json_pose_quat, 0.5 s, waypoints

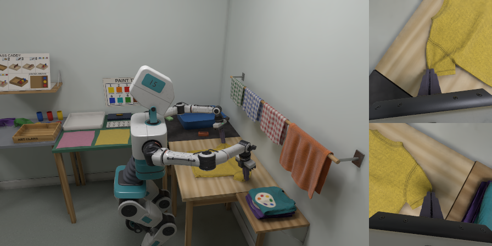R 626 -237 28, 22 9 -97, 35 -94 0, 2. L 628 220 28, 20 -23 -95, -76 -65 0, 2. Base. Camera -12 -1416 1024, 17 88 -44, 98 -18 2
{"right": {"position": [0.626, -0.237, 0.028], "rotation": [0.022, -0.977, -0.176, -0.118], "gripper": 0.002}, "left": {"position": [0.628, 0.220, 0.028], "rotation": [0.065, 0.898, -0.411, 0.142], "gripper": 0.002}, "base": [0.000, 0.000, 0.000]}

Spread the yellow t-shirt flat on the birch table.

{"right": {"position": [0.626, -0.236, 0.024], "rotation": [0.023, -0.976, -0.182, -0.119], "gripper": 0.017}, "left": {"position": [0.628, 0.218, 0.025], "rotation": [0.066, 0.896, -0.417, 0.142], "gripper": 0.012}}
